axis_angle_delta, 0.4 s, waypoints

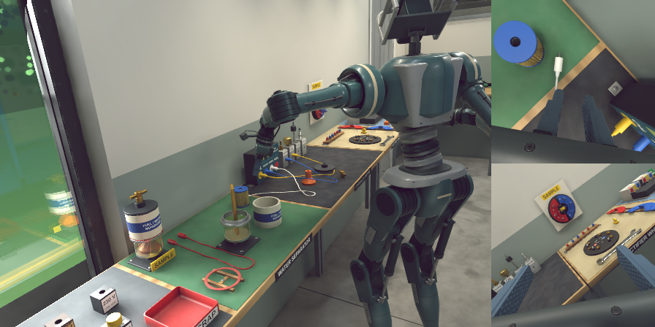R 279 -341 188, 96 26 -7, 22 -91 -34, 110. L 281 528 96, 12 32 -94, 94 -35 0, 26. Base. Camera -983 988 567, 90 -30 -31, -34 -93 -10

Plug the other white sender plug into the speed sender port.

right position: 0.0 0.0 0.0; rotation: 0.78 0.09 -0.62 0.1
left position: -1.5 4.7 -5.6; rotation: 0.05 0.01 1.00 5.5
base: 0.0 0.0 0.0
